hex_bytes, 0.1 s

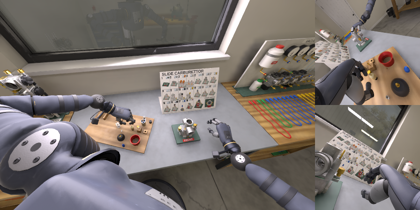R 317 559 331, -16 70 70, 5 -70 71, 23, tips 15 28 124, 24 66 125, 6 66 126, -10 40 66, -21 39 60. L -183 567 349, 9 100 0, -100 9 3, 9, tips 17 -30 106, 18 -64 108, 6 -43 74, -10 -40 66, -21 -39 59. Base. Head 32 48. Camera 632, 0 74 67, 100 0 0

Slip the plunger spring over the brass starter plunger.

800800800800800800C298008008008008008008008008008008008008008008008258988217F680885DE79800800800800800800800800800800800800800800800800800800800800
